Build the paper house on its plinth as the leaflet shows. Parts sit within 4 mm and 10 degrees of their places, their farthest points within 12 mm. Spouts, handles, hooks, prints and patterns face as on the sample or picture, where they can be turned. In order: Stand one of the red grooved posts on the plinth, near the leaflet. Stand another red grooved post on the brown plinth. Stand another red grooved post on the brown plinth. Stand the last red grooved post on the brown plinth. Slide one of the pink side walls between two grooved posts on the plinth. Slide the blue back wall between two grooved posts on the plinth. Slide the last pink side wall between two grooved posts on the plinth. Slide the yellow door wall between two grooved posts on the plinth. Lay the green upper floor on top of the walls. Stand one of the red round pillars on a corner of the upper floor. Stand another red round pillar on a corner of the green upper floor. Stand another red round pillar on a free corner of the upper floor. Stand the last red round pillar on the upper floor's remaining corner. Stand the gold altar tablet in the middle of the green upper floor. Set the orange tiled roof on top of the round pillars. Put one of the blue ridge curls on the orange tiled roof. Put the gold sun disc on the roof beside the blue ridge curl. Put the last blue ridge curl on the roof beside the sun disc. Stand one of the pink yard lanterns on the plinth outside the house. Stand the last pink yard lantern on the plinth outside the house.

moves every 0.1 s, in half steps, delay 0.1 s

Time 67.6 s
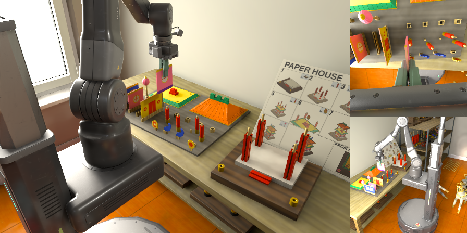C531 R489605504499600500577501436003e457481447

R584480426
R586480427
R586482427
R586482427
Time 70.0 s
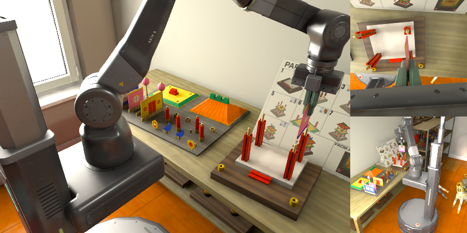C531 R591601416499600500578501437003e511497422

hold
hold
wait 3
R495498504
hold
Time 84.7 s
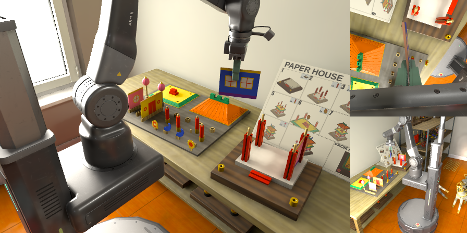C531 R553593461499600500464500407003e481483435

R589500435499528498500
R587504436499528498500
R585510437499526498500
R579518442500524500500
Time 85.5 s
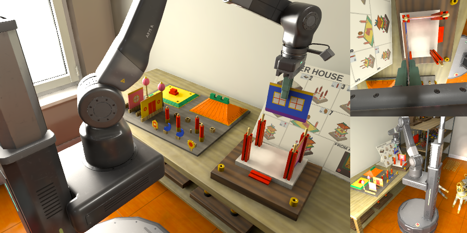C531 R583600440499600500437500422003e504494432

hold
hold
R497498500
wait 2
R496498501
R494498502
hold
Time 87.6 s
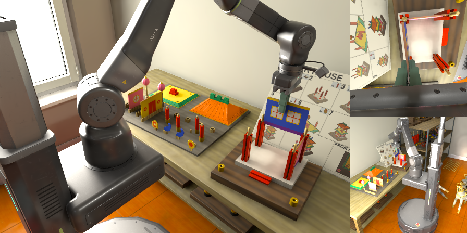C531 R582611440500600499437499423003e509497434

hold
R497508500
R497520500
R497532500
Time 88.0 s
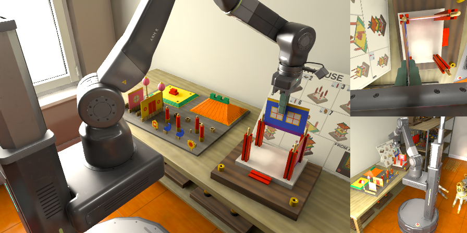C531 R582613440500600499437500423003e509497434

R497538500
R497542500
R497542500
R497542500
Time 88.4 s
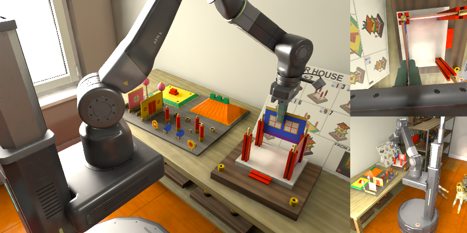C531 R582622440500600499437499423003e514501435

R499542498
R497542500
R497540500
R497534500
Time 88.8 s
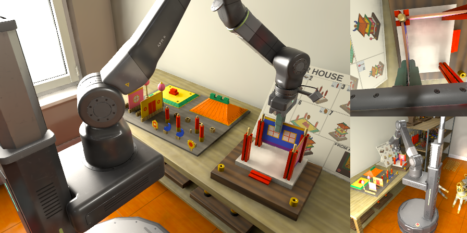C531 R582632440500600499437500423003e519506437

R497524500
R497512500
hold
hold
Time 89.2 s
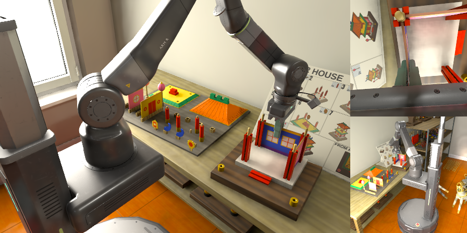C531 R582635440500600500437500423003e520508437

R497502500500500500515
hold
hold
hold
hold
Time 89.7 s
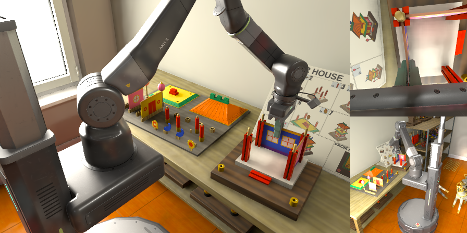C531 R582635439500600500437500423018e521508437

hold
hold
hold
R498482501
R498464501499500498508
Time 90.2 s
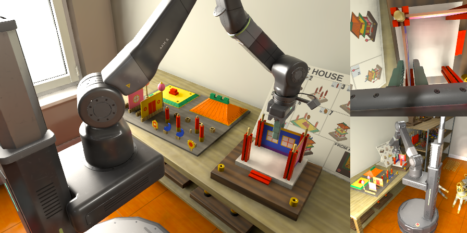C531 R582634440500600500437500423018e520507437

R496438501
R491418504500498500500
R471414521500490500500
R447424539500482500500
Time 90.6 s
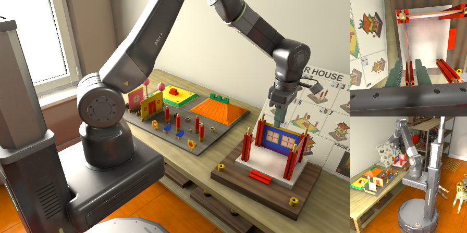C531 R581621440501600499438500422026e514502436

R426444554500476500500
R413460561501472502500
R409476565501470502500
R409484565500470500500
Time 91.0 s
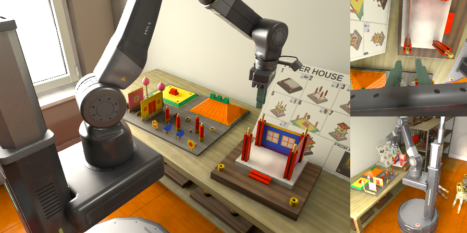C531 R563610454501600500456500410026e495490438

R408490567500470500500
R408494567501470502500
R407498566501468502500
R408502568500468500500
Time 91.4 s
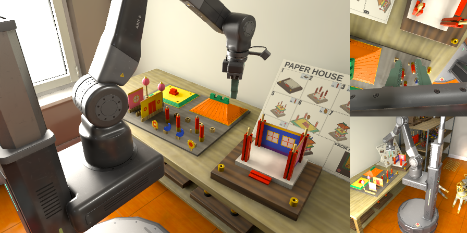C531 R546609466500600500474500403026e486487441

R408504568500470500500
R410506566501470502500
R409508565501470502500
R409510565501470502500
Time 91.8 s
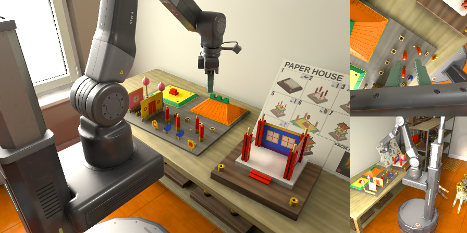C531 R524611483501600499500499400026e473484446

R408512568501470502500
R410514566501470502500
R410516566501470502500
R410516566501470502500
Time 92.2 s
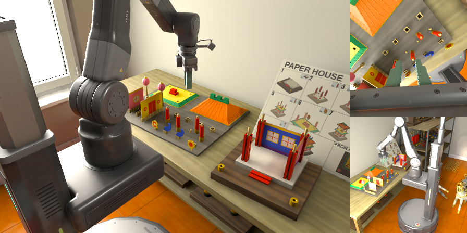C531 R507613495501600499519499402026e467484450

R410518566501470502500
R411518565501470502500
R411520565501470502500
R411522565501470502500
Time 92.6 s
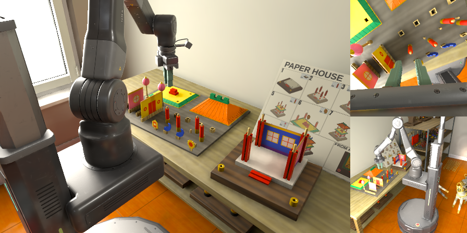C531 R488617509500600500541499409026e460486458

R413524567501470502500
R413526567501470502500
R413528567501470502500
R413530564501472502500
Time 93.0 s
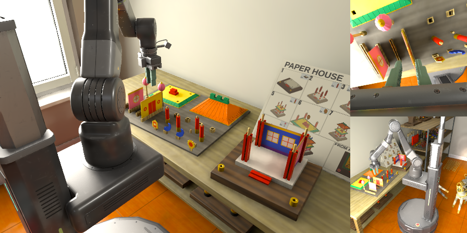C531 R467623525500600500562500422026e449492471

R418532558501474502500
R428534550501476502500
R452530536501482502500
R474522519500490500500
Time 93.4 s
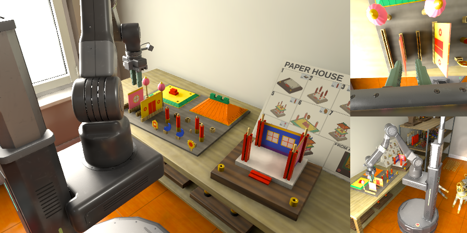C531 R453630535500600499574500433026e442497479

R490512507
hold
R500498497503500500500
R500498497
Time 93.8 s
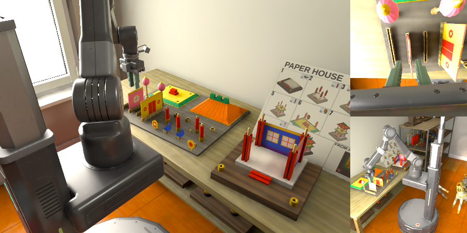C531 R451632537500600500576500435026e440500482

hold
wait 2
R503498498
hold
hold
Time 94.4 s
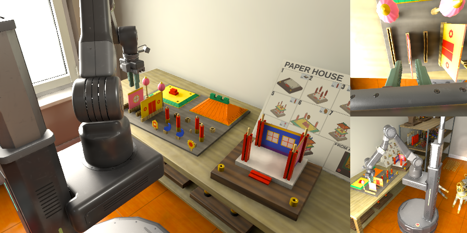C531 R451632537500600500576500435026e440500482

hold
R500510497
R499522496
R499542496
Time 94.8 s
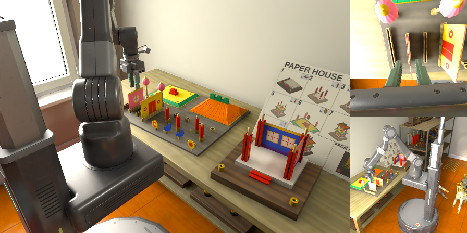C531 R451634537500600500576500435026e440501483

R499552496500498500500
R500546497
R500530500500500500500
R500514500
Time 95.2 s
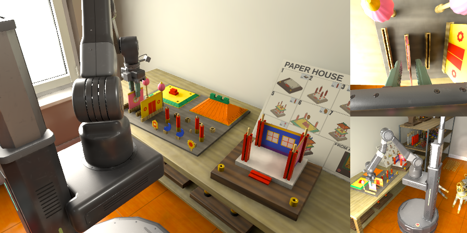C531 R451644537500600500576500435026e440507489

hold
R500498497
R500498497500500500474
hold
hold
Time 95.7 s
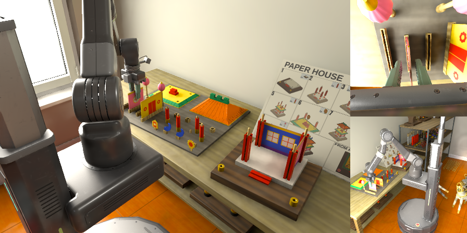C531 R451645537500600500576500435018e440507490

hold
hold
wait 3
R500484497
R500466497
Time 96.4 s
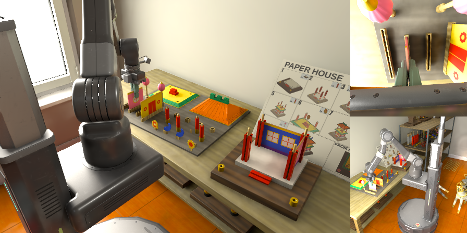C531 R451644537500600500576500435003e440507489

R504436495
R508414491
R527404475
R546410458
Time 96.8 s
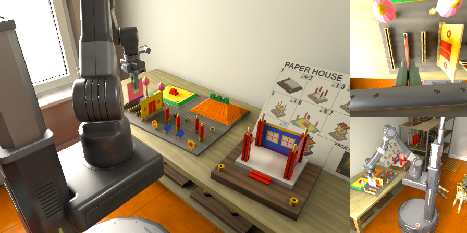C531 R452630536500600500576500435003e441500482

R561422445
R568434437
R575444433
R578450430
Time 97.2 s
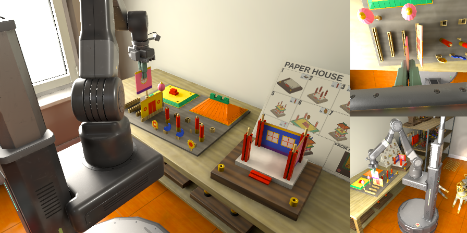C531 R468613522500600500576500435003e449487461

R580456429
R581460428
R583464427
R583468427499498498500
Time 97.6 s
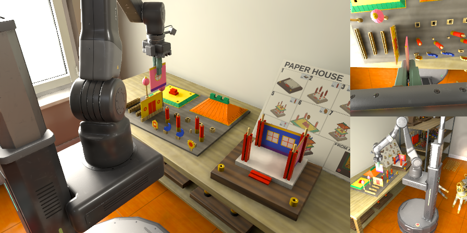C531 R485604507500600500576501435003e455481448

R584472426
R584474426
R584476426
R586478427
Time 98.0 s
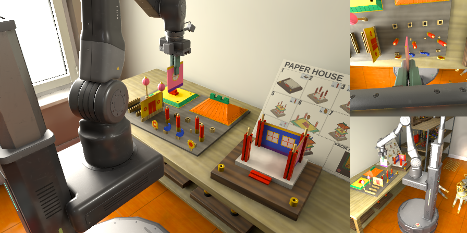C531 R500599494500600500577500436003e458479440

R587480426
R587482426
R586484424
R586486424
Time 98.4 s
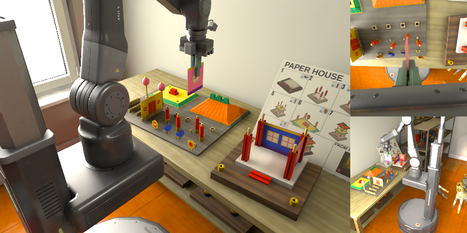C531 R520595476500600500577500436003e463478432

R586490424
R586492424500498500500
R589496425
R589500425
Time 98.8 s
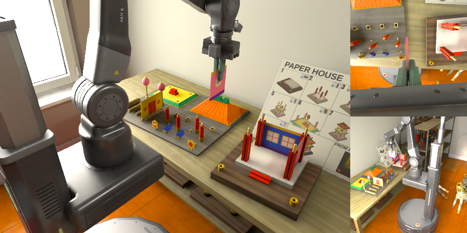C531 R536593462499600501577501436003e468479430

R589504425497500500500
R587510426
R581520431
R569530439
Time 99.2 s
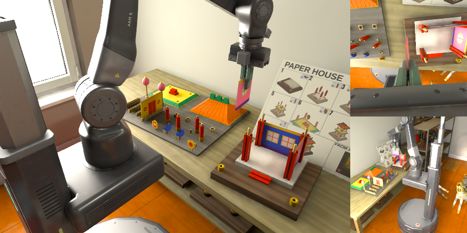C531 R555594446499600500577501436003e480482430

R545532460
R523530481
R506516495
R499506498
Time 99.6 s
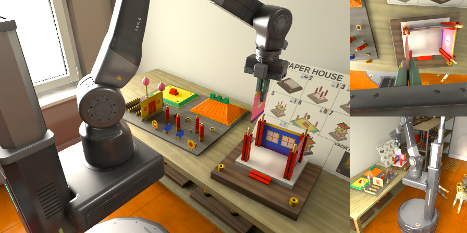C531 R564601439499600500577500436003e491486430

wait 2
R498498501
hold
R497498502
R495498504
